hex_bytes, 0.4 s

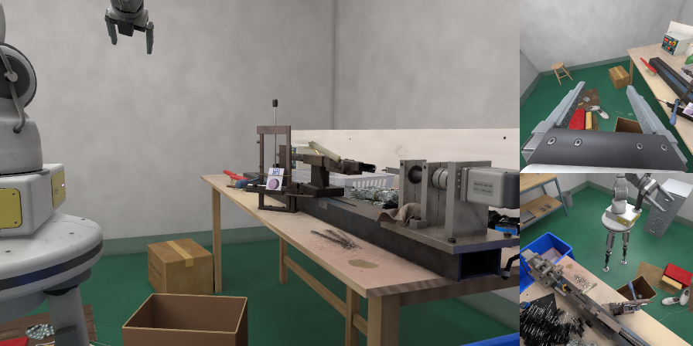R -335 -228 1033, -25 35 90, 96 24 18, 79. Camera 1023, 0 11 99, 100 1 0

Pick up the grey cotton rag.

61BBB766D62278092A0FF
